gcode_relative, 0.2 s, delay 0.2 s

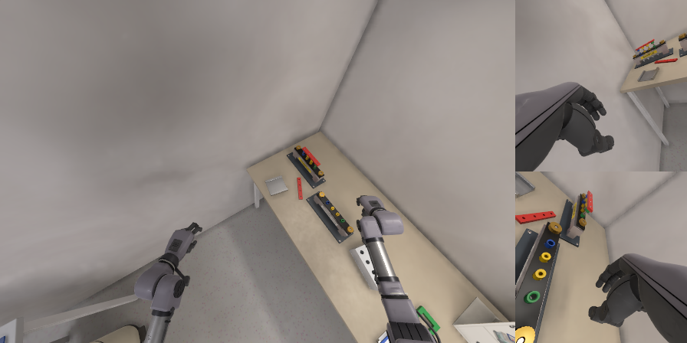R 452 -501 156, 1 -27 -96, 100 -1 1, 35, tips 15 22 125, 23 72 125, 5 71 125, -11 40 66, -27 37 59. L 323 255 208, 33 -9 -94, -91 24 -34, 38, tips 15 -20 125, 23 -73 125, 5 -73 125, -11 -40 66, -27 -37 59. Base. Head 0 62. Camera 224 0 968, 47 0 -88, 0 -100 0

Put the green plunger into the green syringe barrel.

T1 G91 G1 X-1.9 Y-2.5 Z0.4 A-0.2 B0.2 C0.4 S34.7
T2 G91 G1 X0.0 Y0.0 Z0.0 A0.0 B0.0 C0.0 S37.8
